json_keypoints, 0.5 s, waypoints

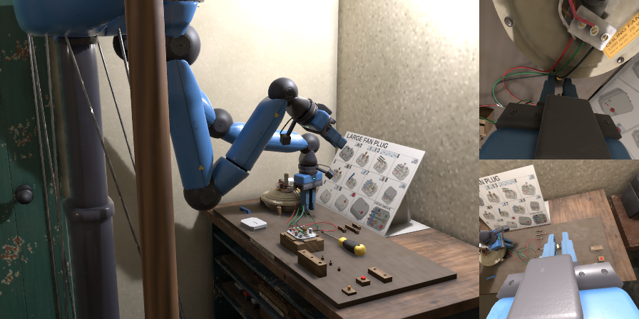R 514 -250 348, 76 0 -65, 0 -100 0, 14. L 630 91 48, 0 0 -100, 97 25 0, 19. Base. Camera -318 -1448 638, 40 89 -23, 91 -41 -2
{"right": {"points": [422.8, -250.0, 425.4, 514.4, -232.8, 347.9, 514.4, -266.8, 347.9]}, "left": {"points": [629.9, 90.0, 167.6, 648.4, 95.5, 47.5, 610.8, 85.6, 47.6]}, "base": [0.0, 0.0, 0.000]}

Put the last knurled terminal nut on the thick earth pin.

{"right": {"points": [422.9, -250.2, 424.3, 514.5, -232.9, 346.8, 514.5, -266.9, 346.8]}, "left": {"points": [630.3, 89.5, 153.6, 649.1, 95.0, 33.6, 611.5, 85.1, 33.6]}}
